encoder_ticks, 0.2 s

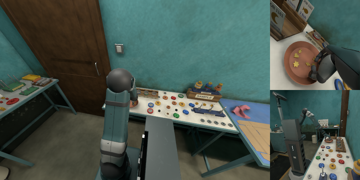R joints 89 26 121 -4 0, 81 -520 824, 0 -1 -100, 1 -100 1, 7, tips 17 31 107, 18 63 108, 6 43 74. Torso joints 534. Base. Head -79 39. Camera -44 89 1497, 14 -76 -63, -98 -19 0
3064,2338,3428,2000,2050,7,17,31,107,18,63,108,6,43,74,534,0,0,2048,1145,2495

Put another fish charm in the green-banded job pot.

3065,2339,3427,2006,2048,6,17,31,107,18,62,108,7,44,73,534,0,0,2048,1146,2495
